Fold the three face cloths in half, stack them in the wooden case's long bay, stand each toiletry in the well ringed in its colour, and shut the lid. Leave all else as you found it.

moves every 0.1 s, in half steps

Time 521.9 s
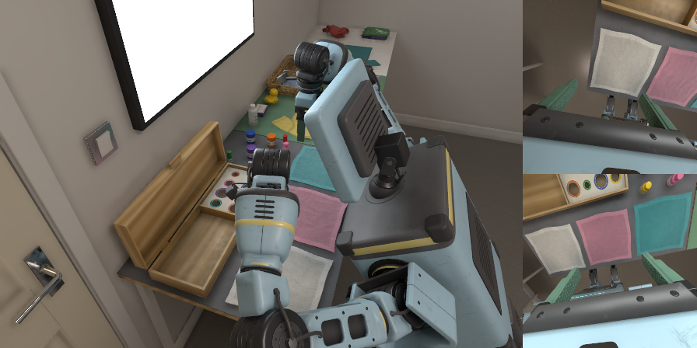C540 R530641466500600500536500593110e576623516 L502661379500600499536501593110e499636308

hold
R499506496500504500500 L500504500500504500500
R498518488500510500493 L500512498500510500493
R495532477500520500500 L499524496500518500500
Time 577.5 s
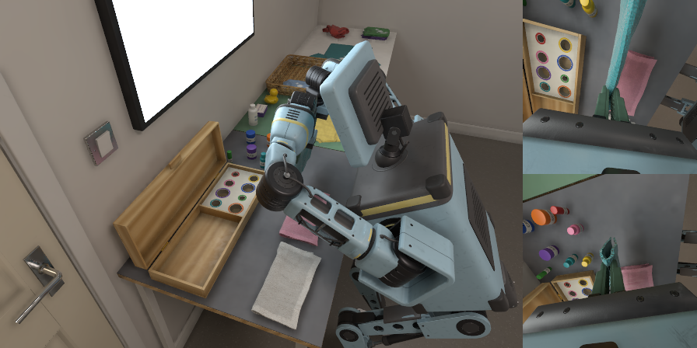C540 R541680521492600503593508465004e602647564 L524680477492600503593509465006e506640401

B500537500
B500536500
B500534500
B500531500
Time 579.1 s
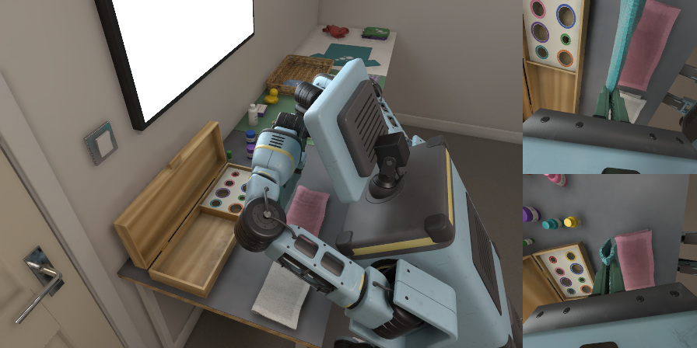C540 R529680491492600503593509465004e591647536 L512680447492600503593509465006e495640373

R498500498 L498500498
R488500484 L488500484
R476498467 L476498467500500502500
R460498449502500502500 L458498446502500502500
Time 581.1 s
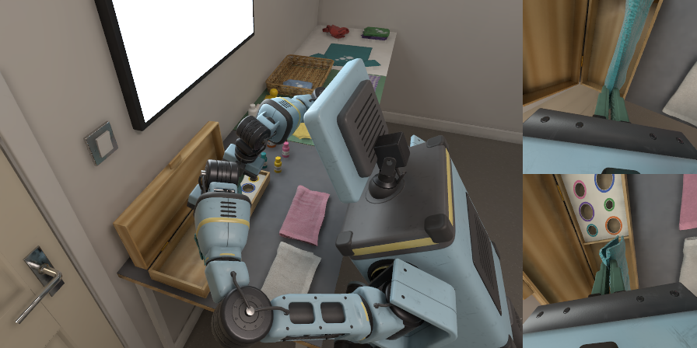C540 R473679447469594512588534467004e544638494 L455679403468594512588534466005e487650325

R423504486506500517500 L424502482506500517500e502506482
R426502493506500517500 L429502489506500515500
R432502499506500517500 L434502496504500515500
R441504507504500513500 L443506503502500512500
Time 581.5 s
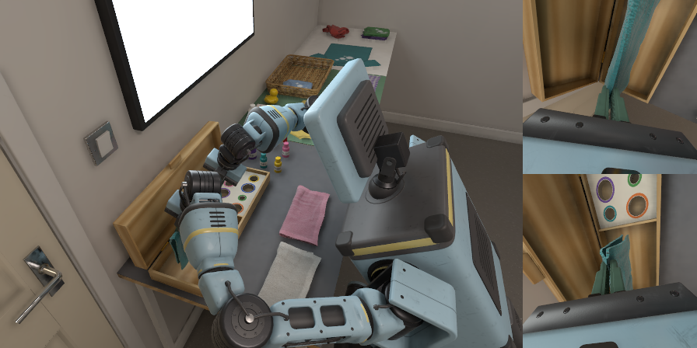C540 R457679445459590516584544468004e539640485 L440680401458590516584544468005e487652323

R450508512505500511500 L451506508503500510500
R456510513503500508500 L456510511503498508500
R458512515503500508500 L460514511503498508500
R460518513503500508500 L465518510503500506500
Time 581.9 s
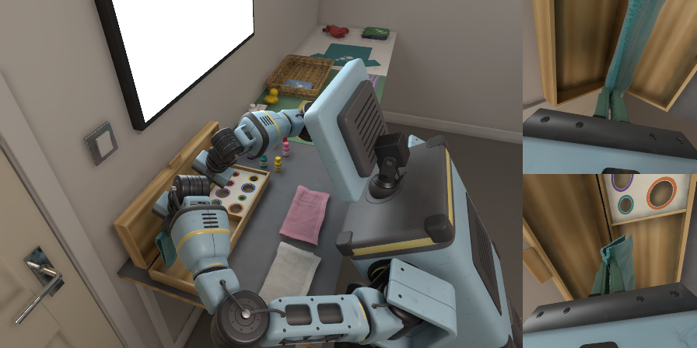C540 R449681447454587517582549469004e536644481 L431682403453587517581550469005e486654326

R466520512503500506500 L467520510501500504500
R474516511 L473516507501500504500
R483512508 L483510506
R491506505 L492506501
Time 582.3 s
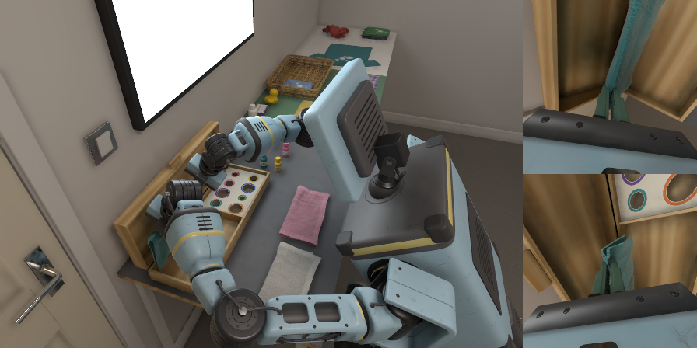C540 R442685449451585518580552470004e534647478 L424686405451585519579553470005e485657328

R498500502502502502500
hold
R500500500500500502500
hold
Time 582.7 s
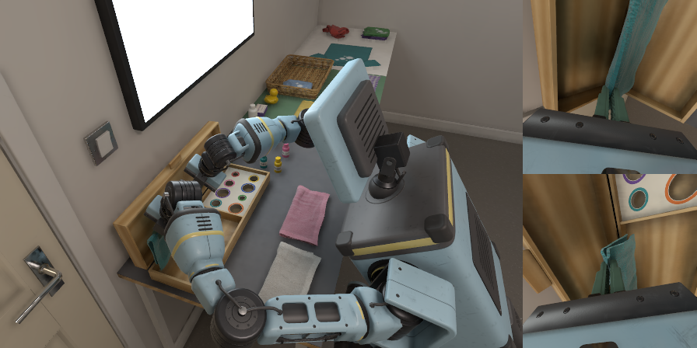C540 R441685449451585519579553470004e534647478 L424686405451585519579553470005e485657328

R500500502
hold
hold
hold
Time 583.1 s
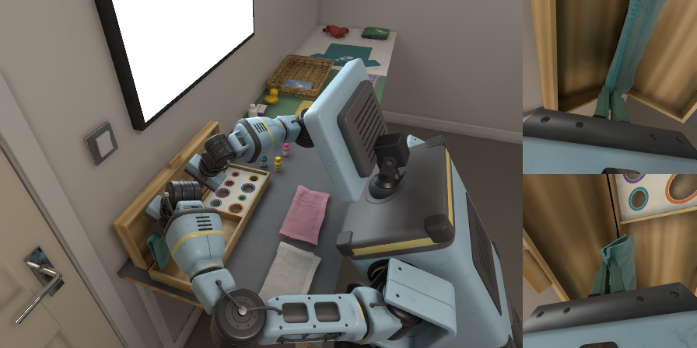C540 R441685449450585518579553470004e534647479 L424686405451585519579553470005e485657328

L500500500
hold
hold
hold
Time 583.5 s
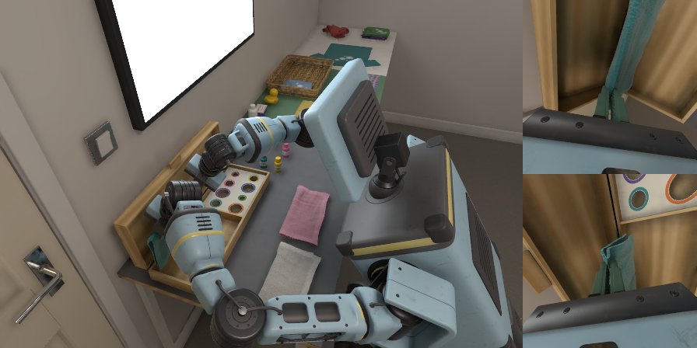C540 R441685449450585518579553470004e534647479 L424686405450585519579553470005e485657328

R498504504 L498504504500500502500
R493510507502500502500 L493510505
R491518511 L491518509500500502500
R491522509502500502500 L489520509e499504506
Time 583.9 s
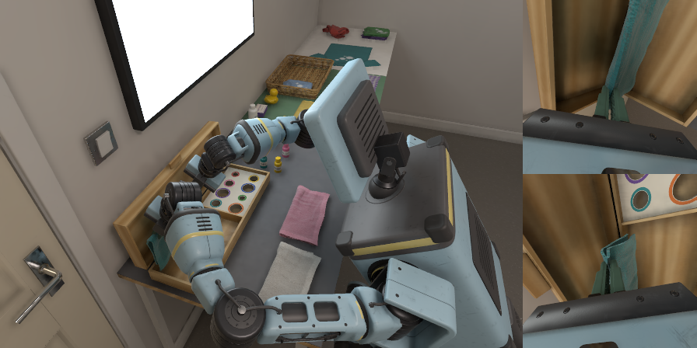C540 R440687450450584519579553470004e534648479 L423688406450584519579554470005e484658329

R493522507 L493522505e498506502
R498520504 L498520502e498506498
R502516502 L500518500500500502500
R504516500 L502518498
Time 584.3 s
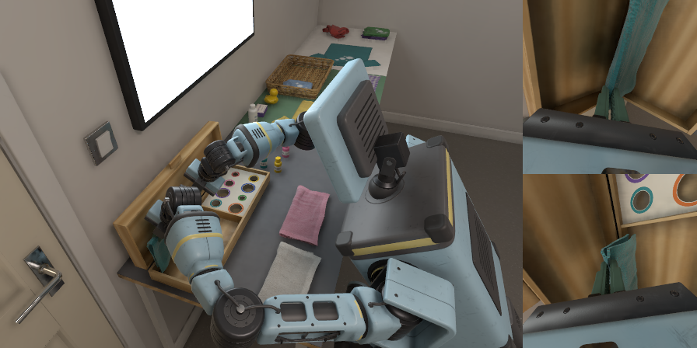C540 R439692451449584519579554470004e534650480 L422692407449584519578554470005e484659329

R504516499 L504516497
R506516497 L506514497
R513512496 L511512495500498498500
R517512494500500498500 L515512494
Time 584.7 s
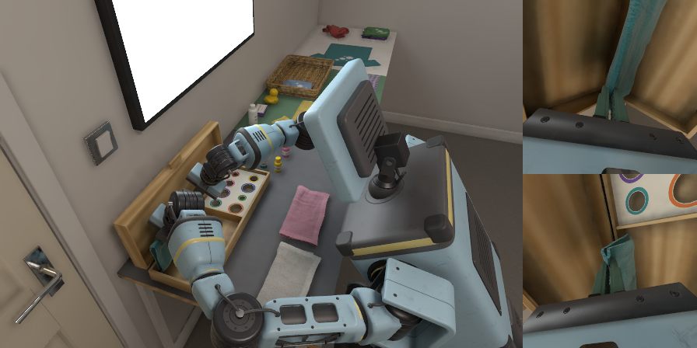C540 R441695451449584519579554470004e534651482 L423695407449584519578554470005e484661327

R519510494 L519512492498500498500
R521512495498500498500 L521512491
R523512493 L523512491498500498500
R523512491500500498500e507492511 L523512491
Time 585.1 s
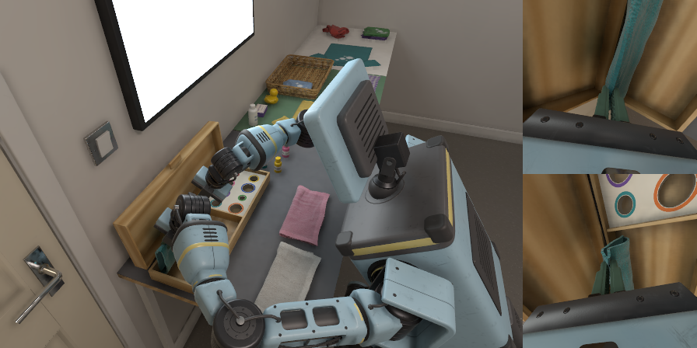C540 R446698449451585518580552470004e535651485 L428698405450585518579553470005e485662324

R525512491 L524512489500500498500
R528512489500502498500 L526514489498500498500
R527516491 L526516489498500498500
R525518491498500498500 L526518489498500498500
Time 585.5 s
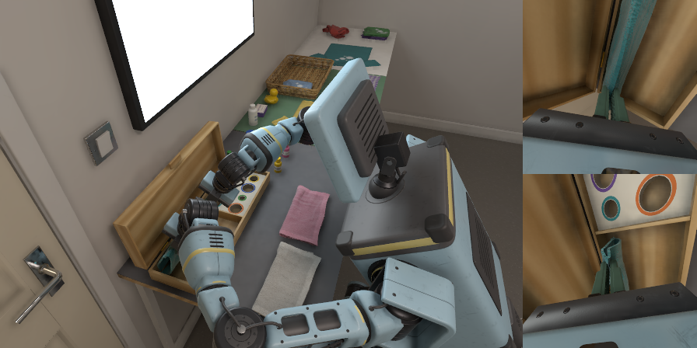C540 R451701447452586518580551469004e536650487 L434701403452586518580551469005e485663321

R527520491 L528520489499500496500
R528522489499500496500 L528522489
R527524491 L526524489498500498500
R527524491500500496500 L526524489498500498500e504504486
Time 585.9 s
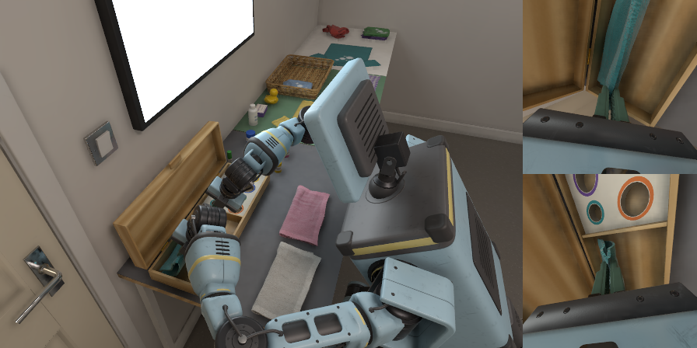C540 R457705444454587517581549469004e537651490 L440706400454587517581550469005e486665317

R527524491 L526524489499500496500e504504486
R525524491500500498500 L526524489e504508486
R525526491499500496500 L523526491498500498500e504508486
R523526491 L523526491498500498500e503506488
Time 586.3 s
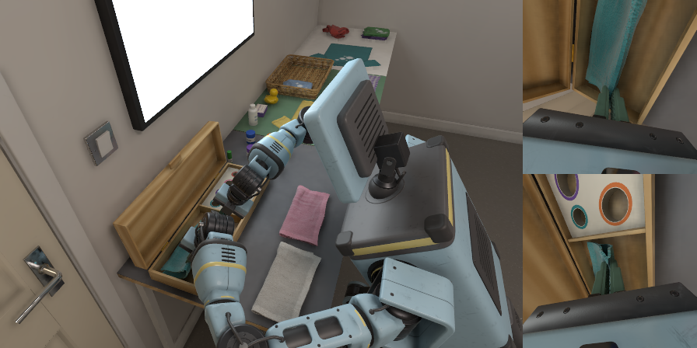C540 R462710443455588517582548469004e537652491 L445710398455588517582548468005e487666314

R523528493 L521528491499500496500
R521526493499500496500 L519526492
R517524494 L517524494498500498500
R515524496 L515524494498500498500
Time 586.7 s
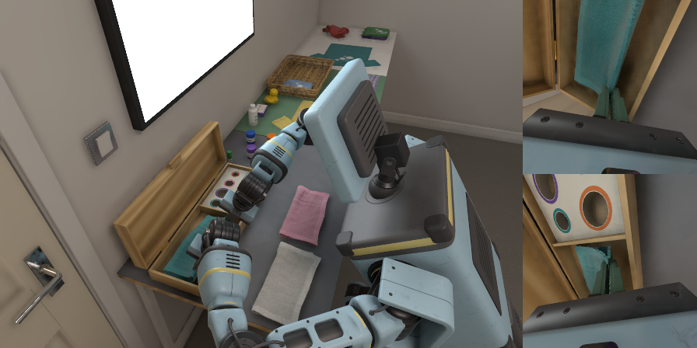C540 R467716441457589515583545469004e537654492 L449716397457589516583546468005e487668312

R512520498500500498500 L511520495499498496500
R508512499 L506514497
R502506500500502498500
L500502498
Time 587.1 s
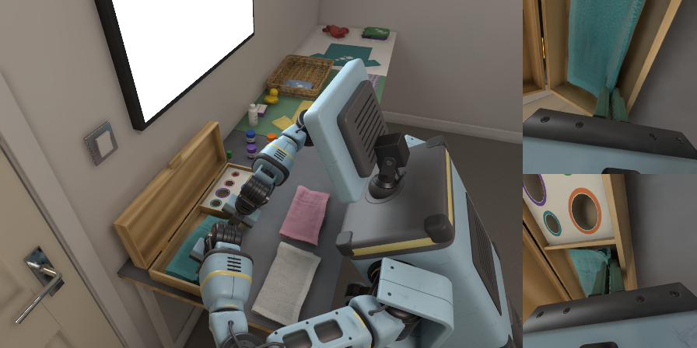C540 R469719440458590515584544468004e537656492 L451720396459590515584544468005e487670312

hold
hold
R498496502500500500516 L496498501500500500514
R496494503 L494494501
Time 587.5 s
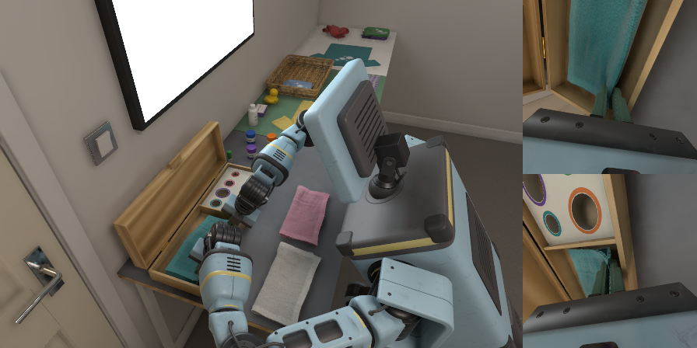C540 R468719440459590516584544468004e537656492 L451720396459590515584544468011e488670312

R498488502 L498488502
R508484497500500498503 L506480501
R513474494498498498500 L512472498500502498500
R515466492499500496504 L515466494499500496506
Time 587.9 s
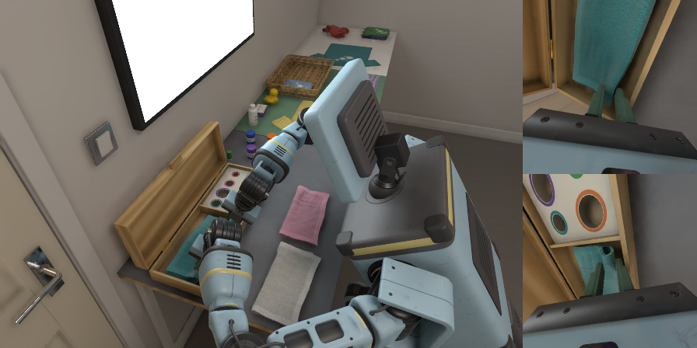C540 R469715440460590515584543468026e537654493 L452715396460590515584543468025e488668312

R517460492497500492500e506472497 L517462492497500492500
R521456491496500487506 L521456493496500487506
R523452493494500483500 L523452493494500483500
R523454491492500481500 L523456493492500481500e499468512
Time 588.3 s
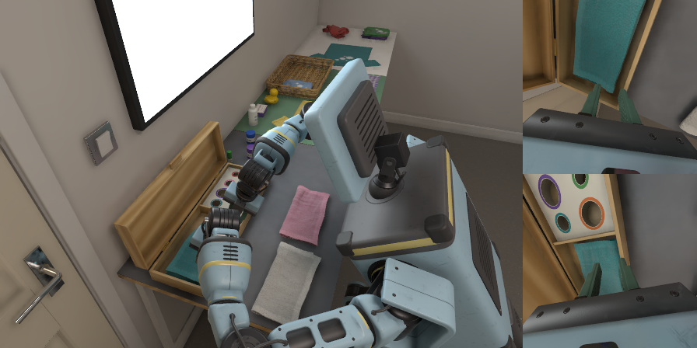C540 R474705438469594512588533467032e538649492 L457705394469594512588533467031e488664312

R515472494 L515472496
R506492497499500496500 L506490499499500496500
hold
hold
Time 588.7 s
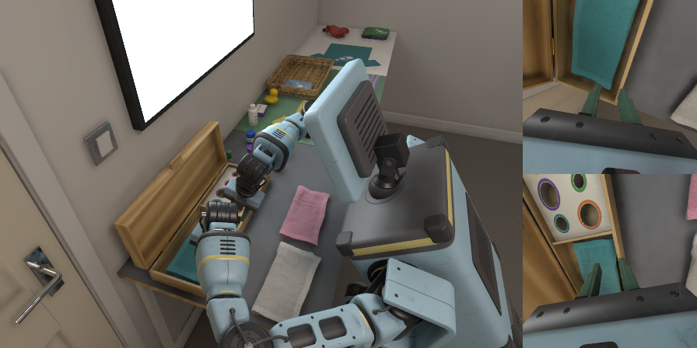C540 R475703438473596510589529466032e539648492 L458703393473596510589529466031e488661313

hold
hold
R513498510498500498500 L515498508498500498500
R531496522497500494500 L534498520497500494500
R550496536497500490500 L552496537497500490500
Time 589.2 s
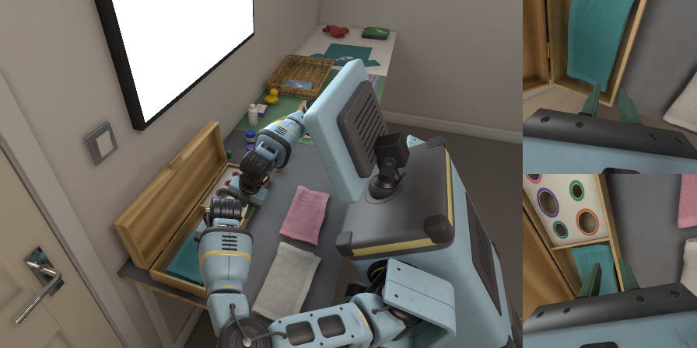C540 R478702440475596509590527466032e540647495 L461703395475596509590527466031e487660315

R563496546496500487500 L565496546496500487500
R566498551496500487500 L570498551494500487500
R566500553496500485500 L570498551494500487500
R564500554496500485500 L568500553496500485500e493486558
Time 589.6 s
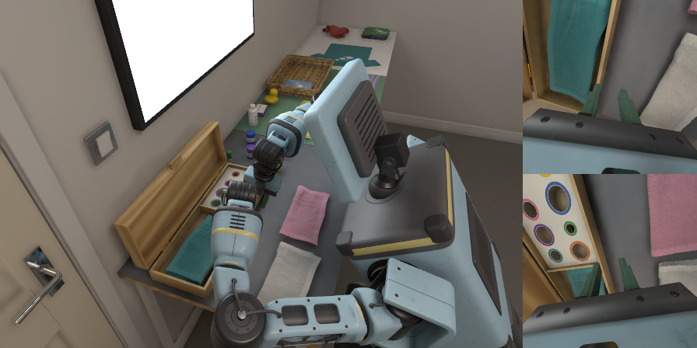C540 R494702452485599506592516465032e548648508 L477702407485599505592516465031e485659327

R562500554494500485500 L566500553496500485500
R562502556494500485500 L563502556496502485500
R563508560496500485500e554508553 L565508561496502485500
R562512564496500485500e560510554 L564512565496500485500
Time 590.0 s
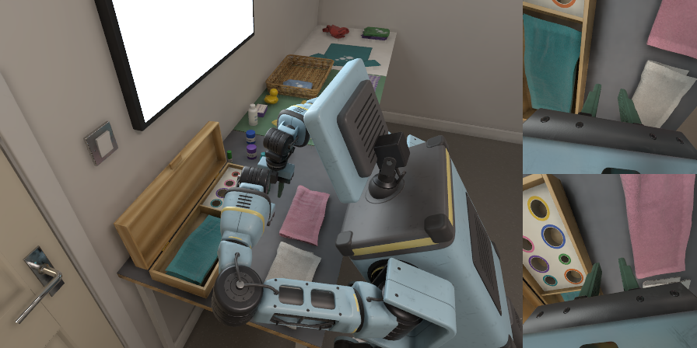C540 R506703462494600502593506464032e559650520 L490703418494600502593506464031e484657341

R560514566496500485500e562514552 L564516565496500485500
R559518564496500485500 L562520564496500487500
R555522559496500487500 L559524560496500487500
R550526553495500489500 L552524553495500489500
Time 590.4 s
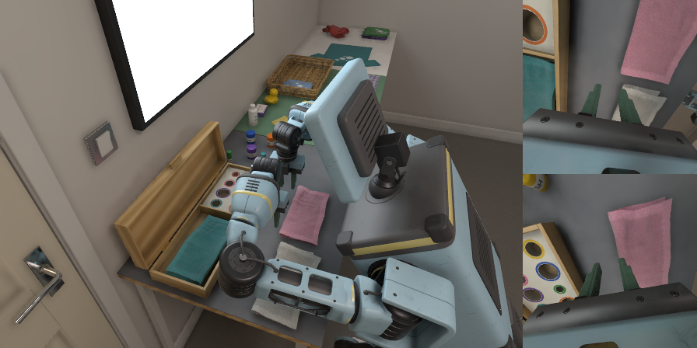C540 R519706476504600498593496464032e572654530 L503707431504600498593496464031e485659358

R545526546497500490500 L545526546497500490500e511514556
R540528537497500492500 L540528537499500492500e509512539
R532530530497500494500 L533530528499500494500
R524526521499500496500 L524526519499500496500
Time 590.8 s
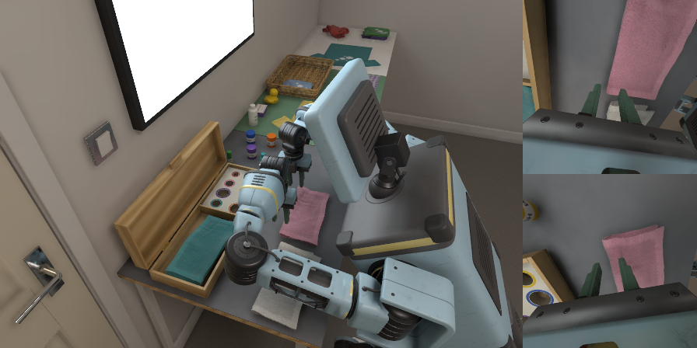C540 R528713485510599495593489465032e582659536 L513714440511599496593489465031e487662368

R515520512 L515522512
R507510505500500498500 L507512505
hold
hold
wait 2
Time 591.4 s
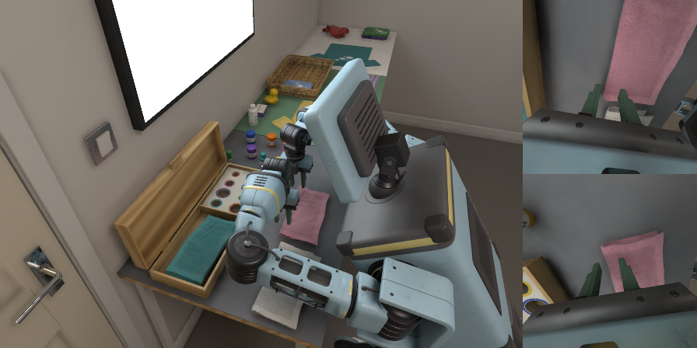C540 R530715486511599495593488465032e584660537 L514716441511599496593488465031e487664370

hold
R498500498
hold
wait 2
R500512500 L500510500
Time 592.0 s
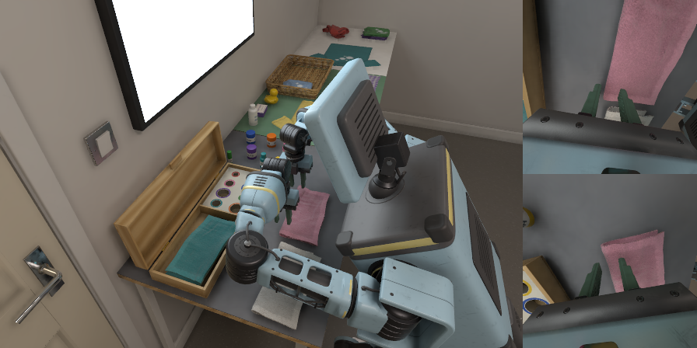C540 R529715486511599495593488465032e583660537 L514716441511599496593488465031e487664370

R498522502 L500522500
R498528502 L500530500
R498528500 L500530500
R500524500 L502524498
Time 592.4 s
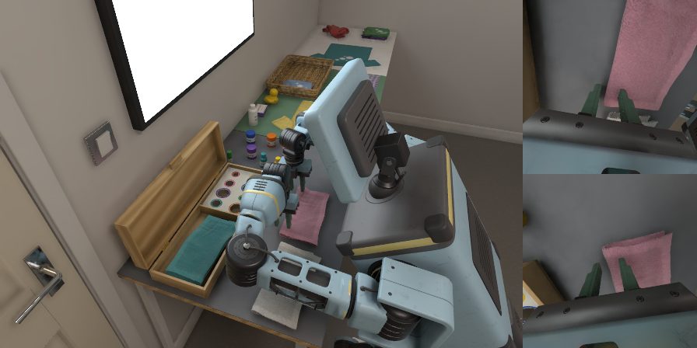C540 R529721486512599495593487465032e583663537 L514721441511599496593488465031e487667370

R500518500 L502518500
R500514500e500496500 L500512500
R500510500e500498500 L498508500
L498504500
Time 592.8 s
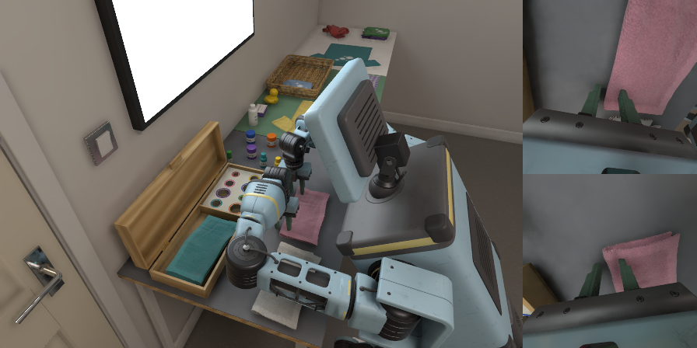C540 R529724486511599495593488465032e583663537 L514724441511599496593488465032e487669369

R500502500 L500504500
L500502500
hold
hold
R502502500500500500496 L502502500500500500496
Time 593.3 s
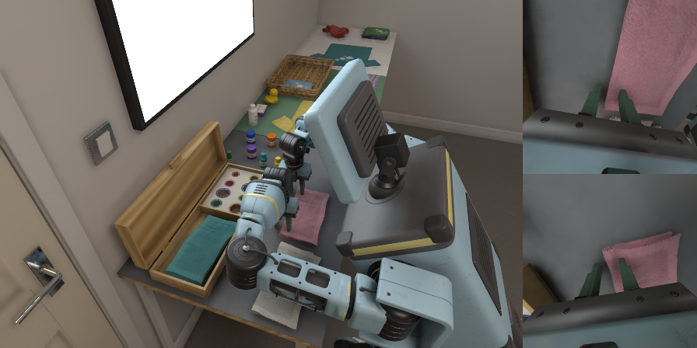C540 R529724486512599495593488465032e583664537 L514724441511599496593488465032e487669370

R504502499500500500491 L502502498500500500491
L504502499
R502502498500500500496 L502502498500500500496
R504502499 L504502499
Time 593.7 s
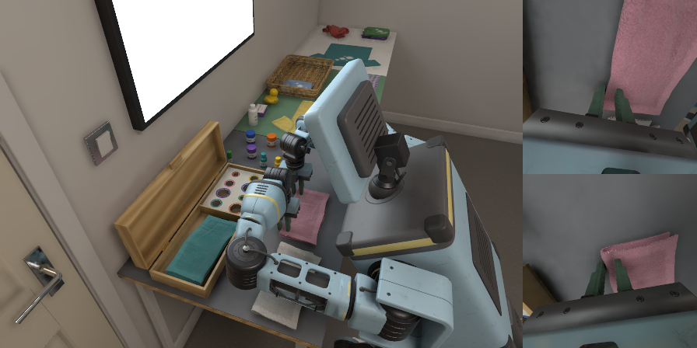C540 R530724486512599495593488465018e583664537 L515724441511599496593488464019e487670369

R504502499500500500495 L504502499500500500495
R506502499 L506502499
R506502499500500500496 L504502499500500500496e500490498
L506502499e500492498
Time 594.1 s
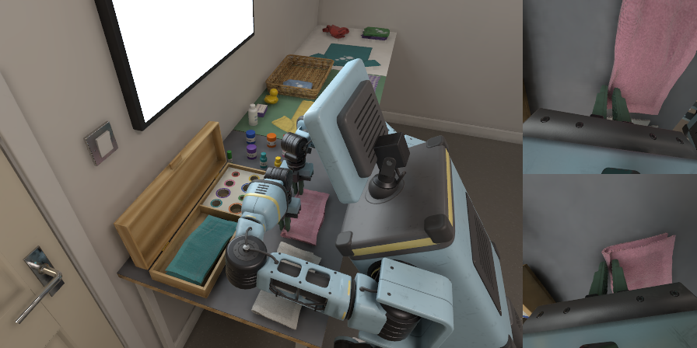C540 R531724486511599496593488465010e584664537 L516724440511599496593488465010e487669369

R506502499500500500495 L504502499500500500495
R506502497500500500495 L504502499500500500495
L504502497
R504504499 L504502499
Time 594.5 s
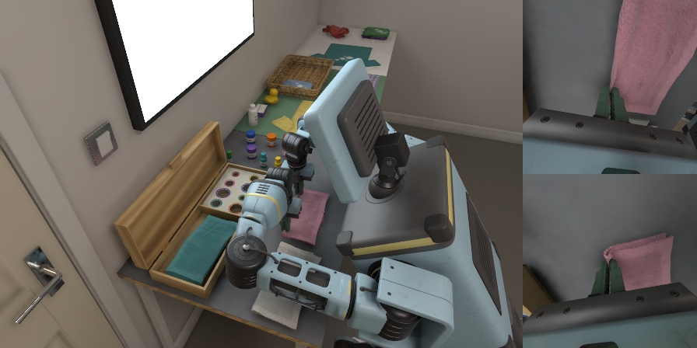C540 R531723485511599496593488465005e584663537 L516724440511599496593488465005e487668369

hold
R504504500500500498490 L502502498498500500490
hold
L502502500500500500500
hold
R502502498
